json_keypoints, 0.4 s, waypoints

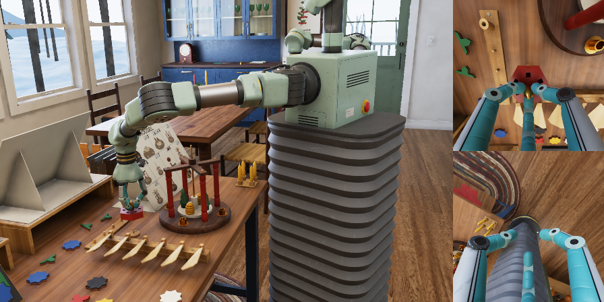R 389 -350 356, 0 0 -100, -90 -43 0, 44, tips 0 -30 146, 26 15 147, -26 15 147. L 454 501 112, 1 0 -100, -60 -80 0, 11, tips 0 14 146, 12 -7 146, -10 -6 146. Base. Camera -618 1187 672, 65 -70 -30, -74 -67 -3
{"right": {"points": [389.0, -349.9, 476.0, 417.4, -336.2, 355.9, 359.9, -363.5, 356.1], "thumb": [0.0, -29.7, 146.4], "index": [26.0, 14.8, 146.9], "middle": [-26.1, 14.8, 146.9]}, "left": {"points": [453.6, 501.2, 231.9, 445.2, 489.0, 111.8, 463.5, 513.4, 111.9], "thumb": [0.0, 13.8, 146.0], "index": [12.1, -6.9, 146.0], "middle": [-10.5, -6.0, 146.5]}, "base": [0.0, 0.0, 0.000]}

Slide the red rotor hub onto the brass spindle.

{"right": {"points": [389.0, -350.1, 475.9, 417.5, -336.3, 355.9, 359.8, -363.7, 356.0], "thumb": [0.0, -30.3, 146.3], "index": [26.0, 14.5, 146.1], "middle": [-26.2, 14.8, 146.8]}, "left": {"points": [436.9, 465.9, 334.4, 431.3, 457.7, 214.4, 443.3, 473.7, 214.4], "thumb": [0.0, -0.2, 139.0], "index": [-4.3, 1.6, 135.5], "middle": [7.0, 4.4, 135.0]}, "base": [0.0, -0.2, 0.000]}
